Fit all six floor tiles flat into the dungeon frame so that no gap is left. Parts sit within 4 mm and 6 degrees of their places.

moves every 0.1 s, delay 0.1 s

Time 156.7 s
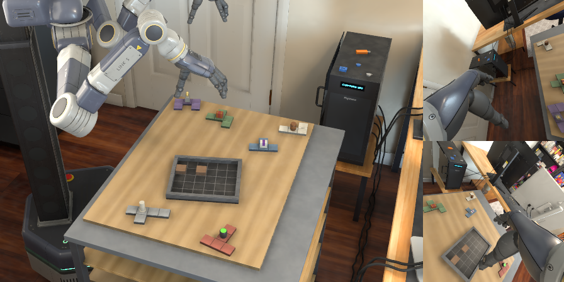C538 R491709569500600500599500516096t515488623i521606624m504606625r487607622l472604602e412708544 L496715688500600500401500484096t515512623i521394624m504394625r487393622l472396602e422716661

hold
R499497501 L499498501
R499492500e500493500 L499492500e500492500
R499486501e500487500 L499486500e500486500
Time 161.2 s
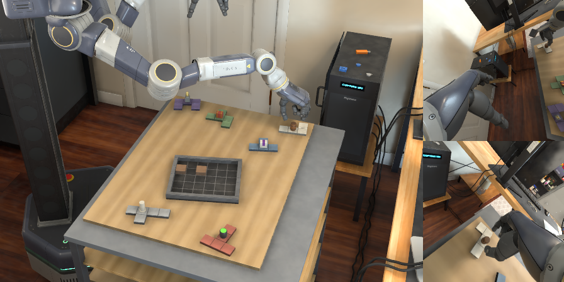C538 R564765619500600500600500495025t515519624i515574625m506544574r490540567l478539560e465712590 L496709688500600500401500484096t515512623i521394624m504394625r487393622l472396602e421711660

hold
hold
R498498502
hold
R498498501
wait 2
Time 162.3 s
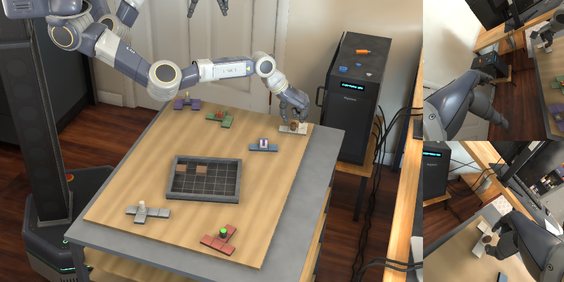C538 R564768618500600500600500495019t515523624i515571625m506544574r490540567l478539560e465713590 L496709688500600500401500484096t515512623i521394624m504394625r487393622l472396602e421711660

R499509500t500504500
R498506501i500496500
R498503501t500504500i500496500
Rt500504500
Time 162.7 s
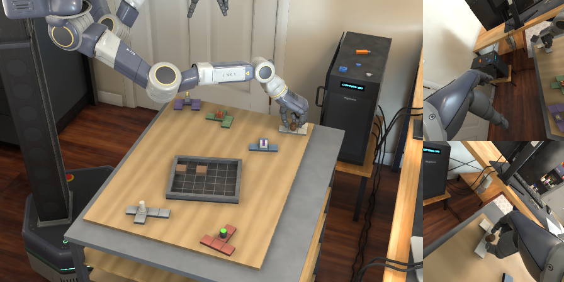C538 R564772618500600500600500494013t515527624i516567625m506544574r490540567l478539560e464715591 L496709688500600500401500484096t515512623i521394624m504394625r487393622l472396602e421711660

R499499500t500504500i500496500
Rt500504500i500496500
Rt500504500i500496500
Rt500499500i499500500
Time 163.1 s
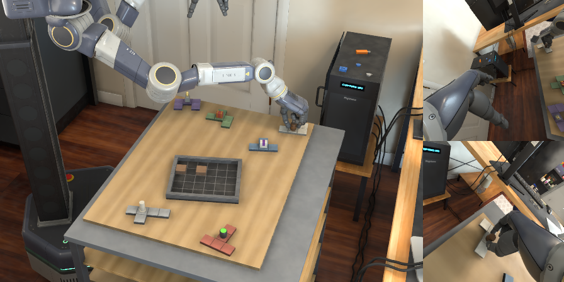C538 R564772618500600500600500494007t515531625i516563626m506544574r490540567l478539560e464715591 L496709688500600500401500484096t515512623i521394624m504394625r487393622l472396602e421711660

Rt500504499i500496499r500500499l501500499
R499499501t501509497i501491497m500500497r500500497l501500497
R498497501t501512496i502488496
R497489499t501510497i502491497m500500497r500500497l501500497
R493480496500502500500m500500497r500500497l501501497
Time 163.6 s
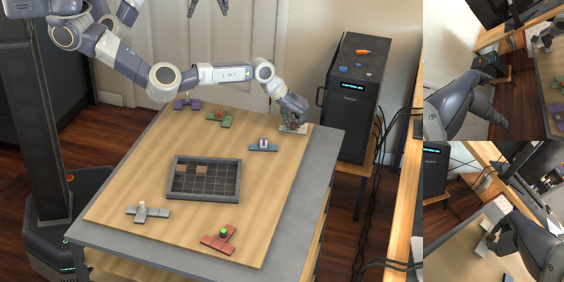C538 R564772618500600500600500494005t515532624i515562625m506544572r490540564l479539557e464715591 L496709688500600500401500484096t515512623i521394624m504394625r487393622l472396602e421711660

R482476489500508500500t500508498i501492498m500500497r500500497e492496477
R470477480500514500500m500500497r500500497l500500498
R460485471500518500500m500500497r500500497l500500498
R453493467501521500500i501492498m500500497l500500498
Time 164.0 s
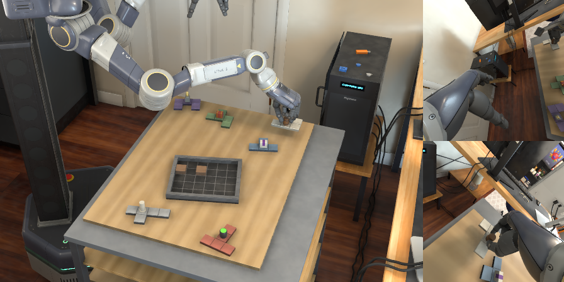C538 R555762612501600500598499480006t515532624i516562625m506544568r490540560l479540554e460714582 L496709688500600500401500484096t515512623i521394624m504394625r487393622l472396602e421711660

R450498466501523501500t501507498m500500497r500501497l500501498e469515472
R450499466500523501500e470513477
R451500466500523501500i501493498m500501498l500501499e469515481
R450500465500523501500m500501498r500501499l500501499e468515484
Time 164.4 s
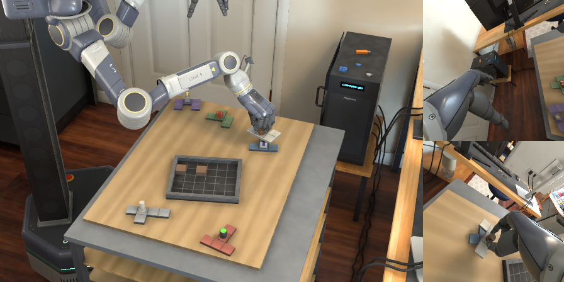C538 R534761597502600501586499448006t515532624i516562625m507544565r490541557l478541552e446721569 L496709688500600500401500484096t515512623i521394624m504394625r487393622l472396602e421711660

R450500465500523501500e467514486
R450500465500523501500r500502499e467514489
R450500465500523501500e467514492
R450500465499522501500e466513494
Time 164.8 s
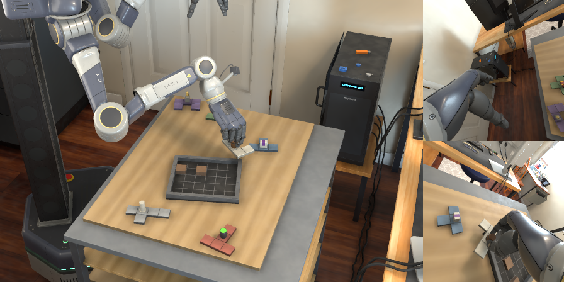C538 R512761581502600501563499422006t515532624i516562625m507545563r490542556l478542551e430728562 L496709688500600500401500484096t515512623i521394624m504394625r487393622l472396602e421711661

R451500466499522501500e466512496
R451500466500523501500e466511497
R453501467500522501500e467510499
R456502470500520501500e469509501
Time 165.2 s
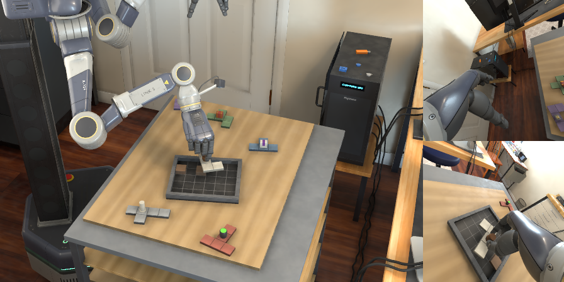C538 R491761566503600500533499406006t515532624i516562625m507545563r490543556l478542551e415734561 L496709688500600500401500484096t515512623i521394624m504394625r487393622l472396602e421711661

R463504475500517501500e473508503
R470507480500514501500e478507504
R479509486499510500500
R488510492499506500500 L499500501
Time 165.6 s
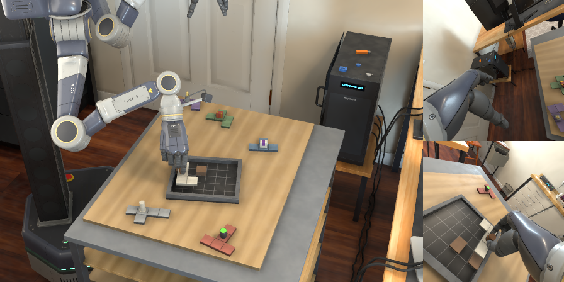C538 R477764556502600499510499401006t515532624i516562625m507545563r490543556l478542551e402737562 L496709688500600500401500484096t515512623i521394624m504394625r487393622l472396602e422711661

R494506497
hold
hold
hold
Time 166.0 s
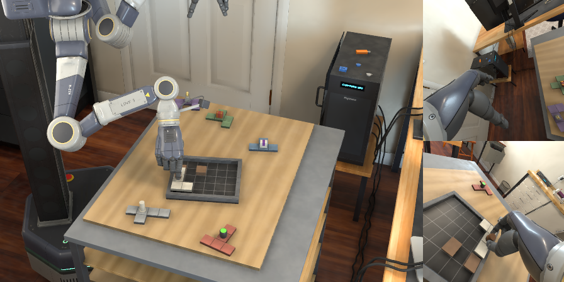C538 R475766554502600499507499400006t515532624i516562625m507545563r490543556l478542551e399739564 L496709688500600500401500484096t515512623i521394624m504394625r487393622l472396602e422711661

R499500501499500501500
R499502501498499501500
R499503501498499501500
R499503501
